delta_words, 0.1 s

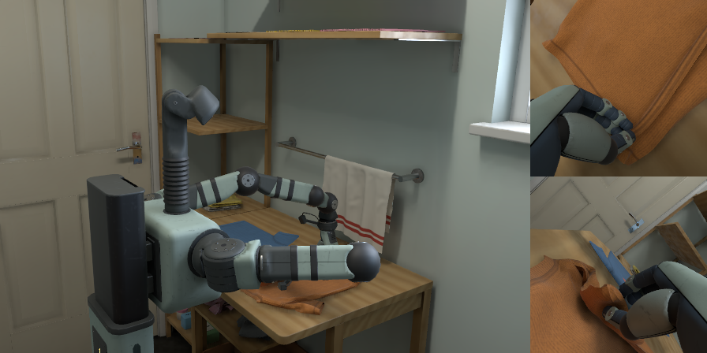R 27 697 1438, -30 86 41, -51 -51 69, 0, tips 14 39 102, 17 51 106, 3 49 105, -11 45 102. L 190 700 1599, -35 84 41, -55 -54 64, 0, tips 14 -37 102, 18 -49 105, 4 -47 104, -10 -45 102. Base. Camera 726, 0 25 97, 100 -1 0

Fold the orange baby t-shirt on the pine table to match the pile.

R right 3 near 6t501512494i499486495m501496498r500500500 L right 4 up 1 near 5 open 1t502486494i499511496m500505498r500500500 B500500500
